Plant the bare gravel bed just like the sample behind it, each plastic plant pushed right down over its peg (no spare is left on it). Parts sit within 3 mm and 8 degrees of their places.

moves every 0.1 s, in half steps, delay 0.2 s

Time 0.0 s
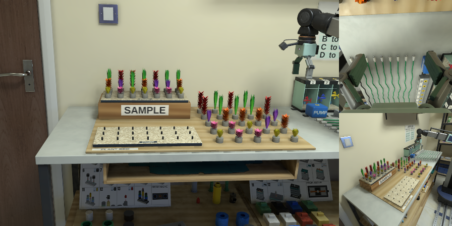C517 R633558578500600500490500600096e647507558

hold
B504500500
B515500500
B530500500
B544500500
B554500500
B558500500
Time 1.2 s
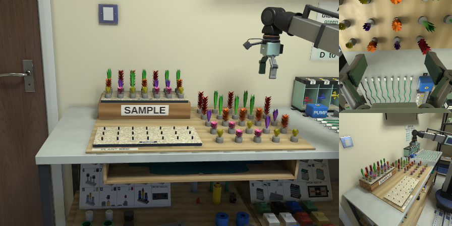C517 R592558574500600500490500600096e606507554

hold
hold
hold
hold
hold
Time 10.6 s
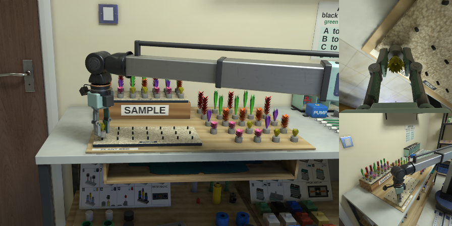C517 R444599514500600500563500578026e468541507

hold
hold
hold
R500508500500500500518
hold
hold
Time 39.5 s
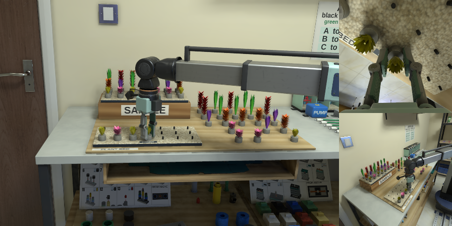C517 R483601518500600500563500578026e506544509

hold
hold
hold
hold
hold
R500482500
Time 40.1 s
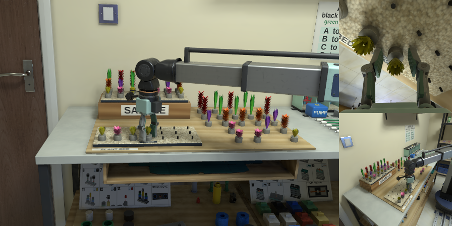C517 R483602518500600500563500578044e506544509

R500448500
R503420501500500500503
R507406500
R525420503499500498504
R551444506
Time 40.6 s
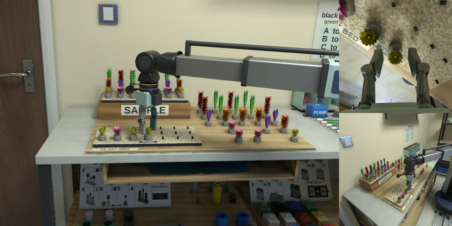C517 R483592518500600500563500578047e507536509

R582472507
R611490511500500500500
R631502512
R639506514
R643508514
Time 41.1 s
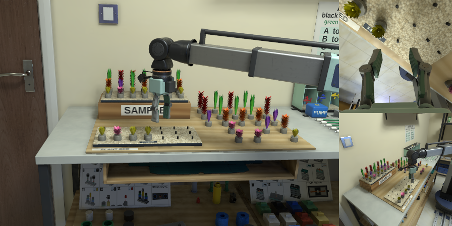C517 R499585520500600500563500578048e522530510

R643510514
R646510514
R644510516
R644510516
R643512514
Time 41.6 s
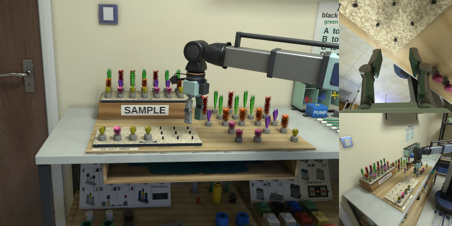C517 R528587523500600500563500578048e549532511

R643516514
R641520513
R623524512
R598528509
R568526507
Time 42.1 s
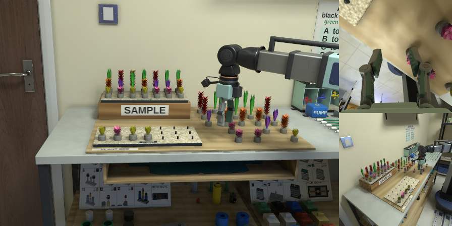C517 R555590526500600500563500578048e576535511

hold
hold
hold
hold
hold
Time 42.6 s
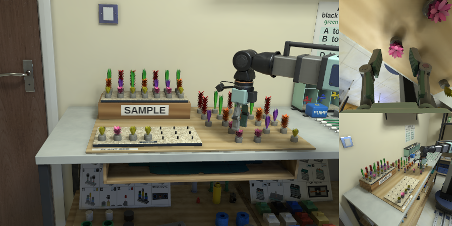C517 R564594527500600500563500578048e583537511

hold
R500518500
R500536500
R500550500
R500552500
R500544500
R500532500
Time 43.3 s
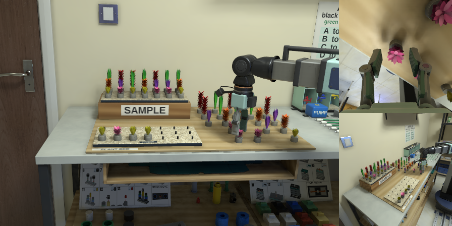C517 R564600527500600500563500578048e583543511

R500520500
hold
hold
R500500500500500500472
R500500500
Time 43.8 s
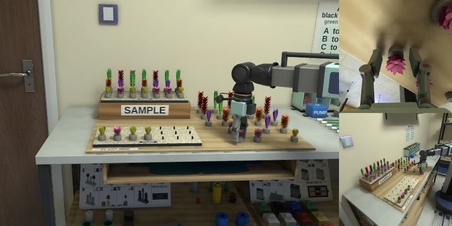C517 R564604527500600500563500578048e583546511

hold
hold
hold
hold
R500496500
R493478500
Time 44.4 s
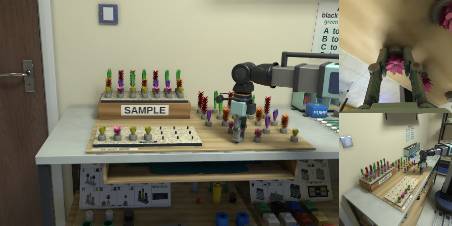C517 R564604527500600500563500578026e583546511

R482456497
R459440495
R435438494
R408444492
R388452490
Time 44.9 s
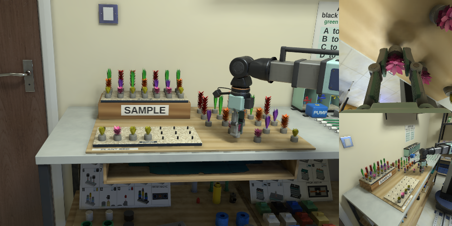C517 R559596526500600500563500578026e579540511

R374462487
R366472485
R363480485
R360484484
R360488484
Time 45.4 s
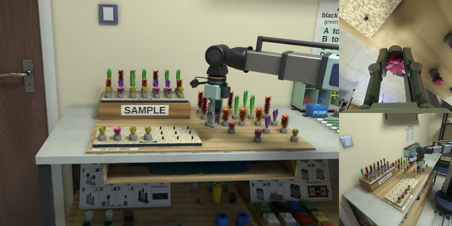C517 R535589524501600500563500578026e556533511

R361490486
R363494485
R368496486
R388500488
R412502492
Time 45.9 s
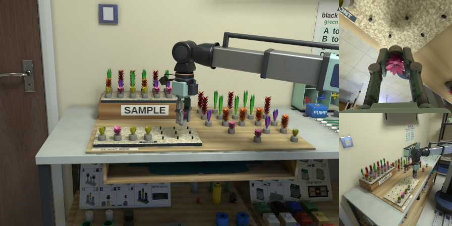C517 R508587521501600500563500578026e530532510

R445502495
hold
hold
R497500499
hold
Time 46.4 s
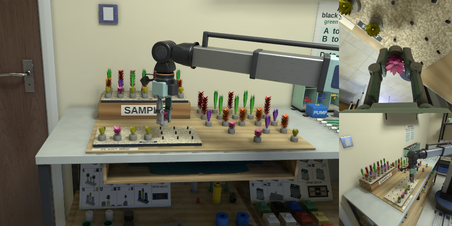C517 R496588520500600500563500578026e519532510

hold
R500518500
R500534500
R499550498
R499554498
R500548500
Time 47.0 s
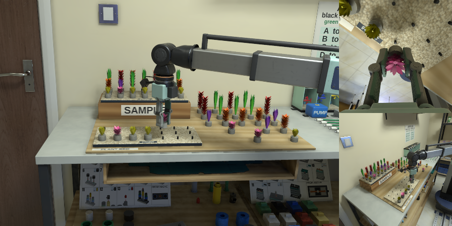C517 R496592520500600500563500578026e519535510

R500540500
R500534500
R500534500
R500524500
R500514500
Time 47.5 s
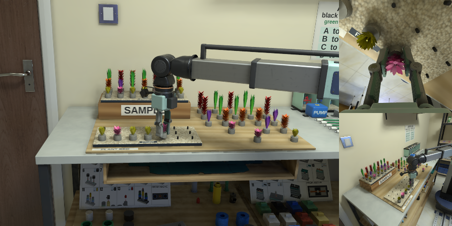C517 R496600519500600500563500578026e519543509

hold
hold
R500508500500500500518
hold
hold
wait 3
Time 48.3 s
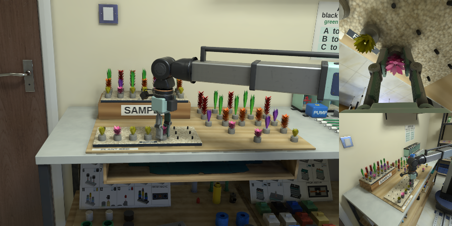C517 R496601519500600500563500578031e519544509

hold
hold
R500482500
R500450500
R504426502
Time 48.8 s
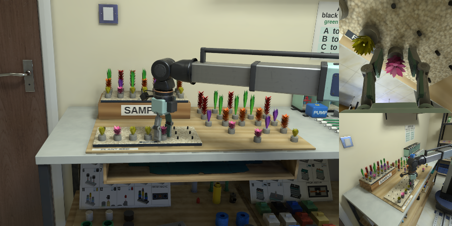C517 R496601519500600500563500578044e519544509

R513418506
R533436515500500500503
R559460527
R588482539500500500505
R609494550
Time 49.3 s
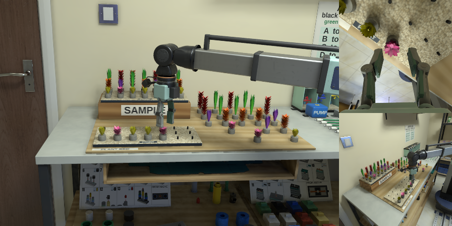C517 R500589521500600500563500578044e523533511

R622500555
R629502558
R632504559
R632504559
R633506558
